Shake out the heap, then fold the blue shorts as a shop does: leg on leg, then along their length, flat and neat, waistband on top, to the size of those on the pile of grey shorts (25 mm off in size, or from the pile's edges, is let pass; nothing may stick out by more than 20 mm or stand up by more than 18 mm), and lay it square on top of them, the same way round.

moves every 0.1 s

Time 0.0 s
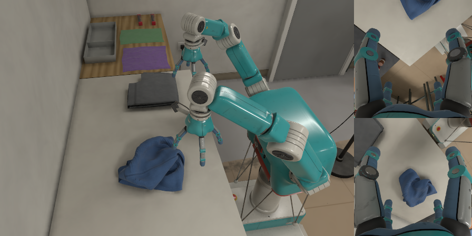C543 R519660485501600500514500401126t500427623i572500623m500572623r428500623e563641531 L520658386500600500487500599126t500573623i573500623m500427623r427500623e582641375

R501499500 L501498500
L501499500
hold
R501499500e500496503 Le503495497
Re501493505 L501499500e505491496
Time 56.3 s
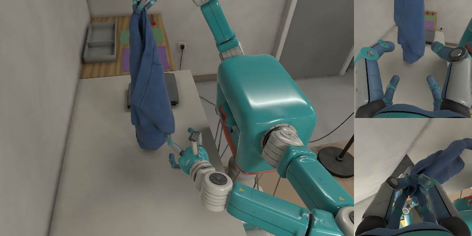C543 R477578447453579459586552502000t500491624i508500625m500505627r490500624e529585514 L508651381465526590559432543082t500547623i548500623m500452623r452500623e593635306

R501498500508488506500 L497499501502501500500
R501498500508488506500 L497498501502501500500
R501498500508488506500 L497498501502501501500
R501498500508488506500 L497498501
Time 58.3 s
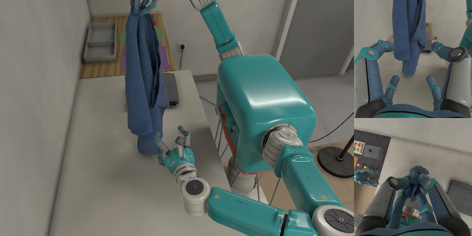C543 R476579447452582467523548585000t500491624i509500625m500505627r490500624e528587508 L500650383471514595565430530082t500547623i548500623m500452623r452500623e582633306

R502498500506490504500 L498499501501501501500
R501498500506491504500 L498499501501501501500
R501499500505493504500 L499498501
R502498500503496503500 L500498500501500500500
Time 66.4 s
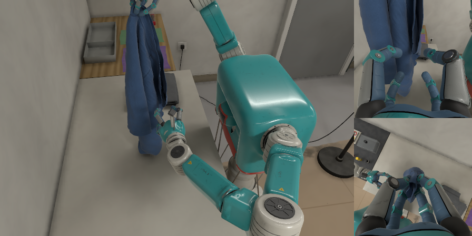C543 R476579447452581467509542590000t500491624i509500625m500505627r490500624e528587508 L496656418477512597566429525052t500533623i533500623m500467623r467500623e553633312

L500502522e479514506
L499502519500501500500e482513505
L500500512e488507505
hold
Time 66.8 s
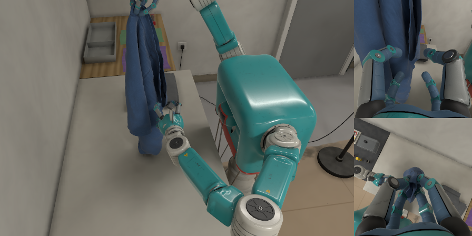C543 R476579447452581467509542590000t500491624i509500625m500505627r490500624e528587508 L495657426479512597567429524052t500533623i533500623m500467623r467500623e545638315

hold
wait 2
L501499500
hold
hold
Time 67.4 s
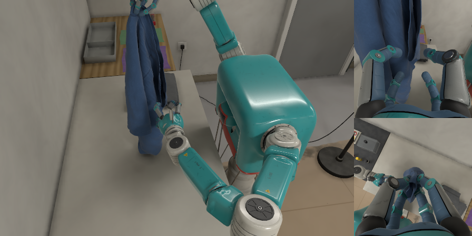C543 R476579447452581467509542590000t500491624i509500625m500505627r490500624e528587508 L495657426479512597567429524052t500533623i533500623m500467623r467500623e545638315

hold
hold
L499499505499503500500t500497500i497500500m500503500r503500500
L498500510497505500500t500492497i489500497m500511497r511500497
L497501514496507500500t500496499i496500499m500505499r504500499
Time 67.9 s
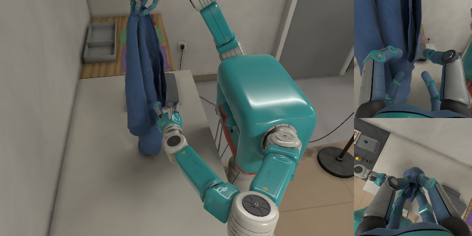C543 R476579447452581467509542591000t500491624i509500625m500505627r490500624e528587508 L495658428482514597568430522046t500530623i530500622m500470623r470500622e543636317

L497501515496507500500t500501501i501500501m500499501r499500501
L497502515495508500500t500504502
L497502516495508500500t500503501m500496501
L498502516497506499500
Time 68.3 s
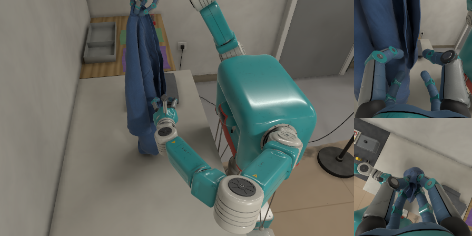C543 R476579447452581467509542590000t500491624i509500625m500505627r490500624e528587508 L493659434494521598570431519047t500531623i530500623m500470623r470500623e536631324

L499502516r499500500
L500502515
L501502515
L501502514
